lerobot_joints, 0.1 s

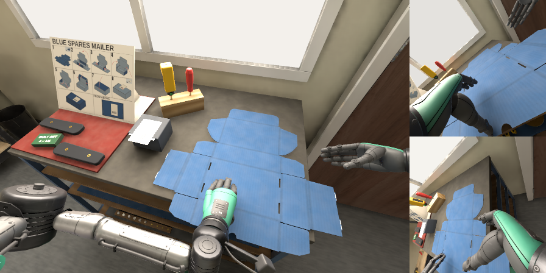R joints 20 22 25 84 70 -99 32, 480 -306 878, -17 94 -28, 83 -2 -56, 96, tips 15 -12 123, 21 105 124, 4 107 126, -13 107 122, -28 104 102. L joints 46 32 -97 126 -21 -89 90, 339 -15 790, 33 -5 -94, -93 14 -33, 96, tips 15 13 123, 21 -106 124, 4 -106 125, -12 -106 122, -28 -103 103. Torso joints 254. Base. Head 8 41. Camera 132 12 1305, 66 10 -74, 14 -99 -2
{"right_j1.pos": 20.4, "right_j2.pos": 21.9, "right_j3.pos": 25.0, "right_j4.pos": 83.6, "right_j5.pos": 70.3, "right_j6.pos": -99.3, "right_j7.pos": 32.4, "right_grip.pos": 100, "right_thumb_x.pos": 15.1, "right_thumb_y.pos": -12.1, "right_thumb_z.pos": 122.7, "right_index_x.pos": 20.8, "right_index_y.pos": 105.5, "right_index_z.pos": 124.2, "right_middle_x.pos": 3.6, "right_middle_y.pos": 106.7, "right_middle_z.pos": 125.6, "right_ring_x.pos": -12.8, "right_ring_y.pos": 106.6, "right_ring_z.pos": 121.7, "right_little_x.pos": -28.3, "right_little_y.pos": 104.3, "right_little_z.pos": 102.3, "left_j1.pos": 45.6, "left_j2.pos": 32.1, "left_j3.pos": -97.4, "left_j4.pos": 126.3, "left_j5.pos": -21.5, "left_j6.pos": -88.8, "left_j7.pos": 89.6, "left_grip.pos": 100, "left_thumb_x.pos": 14.6, "left_thumb_y.pos": 13.1, "left_thumb_z.pos": 122.7, "left_index_x.pos": 20.9, "left_index_y.pos": -105.8, "left_index_z.pos": 124.2, "left_middle_x.pos": 4.1, "left_middle_y.pos": -106.4, "left_middle_z.pos": 125.3, "left_ring_x.pos": -12.2, "left_ring_y.pos": -106.4, "left_ring_z.pos": 122.0, "left_little_x.pos": -28.0, "left_little_y.pos": -103.3, "left_little_z.pos": 102.8, "t1.pos": 253.8, "forward.pos": 0.0, "left.pos": 0.0, "turn_left.pos": 0.0, "pan.pos": 8.0, "tilt.pos": 41.3}

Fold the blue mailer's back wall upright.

{"right_j1.pos": 24.0, "right_j2.pos": 20.7, "right_j3.pos": 26.1, "right_j4.pos": 74.6, "right_j5.pos": 73.9, "right_j6.pos": -99.8, "right_j7.pos": 31.9, "right_grip.pos": 100, "right_thumb_x.pos": 15.0, "right_thumb_y.pos": -13.0, "right_thumb_z.pos": 122.9, "right_index_x.pos": 20.7, "right_index_y.pos": 105.6, "right_index_z.pos": 124.6, "right_middle_x.pos": 3.5, "right_middle_y.pos": 106.6, "right_middle_z.pos": 125.7, "right_ring_x.pos": -12.8, "right_ring_y.pos": 106.3, "right_ring_z.pos": 121.8, "right_little_x.pos": -28.5, "right_little_y.pos": 104.4, "right_little_z.pos": 102.7, "left_j1.pos": 44.9, "left_j2.pos": 32.0, "left_j3.pos": -102.9, "left_j4.pos": 124.6, "left_j5.pos": -33.7, "left_j6.pos": -89.8, "left_j7.pos": 94.4, "left_grip.pos": 100, "left_thumb_x.pos": 14.9, "left_thumb_y.pos": 12.9, "left_thumb_z.pos": 122.7, "left_index_x.pos": 20.9, "left_index_y.pos": -105.2, "left_index_z.pos": 124.7, "left_middle_x.pos": 4.2, "left_middle_y.pos": -106.2, "left_middle_z.pos": 125.3, "left_ring_x.pos": -12.2, "left_ring_y.pos": -106.4, "left_ring_z.pos": 122.0, "left_little_x.pos": -28.3, "left_little_y.pos": -104.9, "left_little_z.pos": 102.4, "t1.pos": 254.1, "forward.pos": 0.0, "left.pos": 0.0, "turn_left.pos": 0.0, "pan.pos": 7.9, "tilt.pos": 41.1}
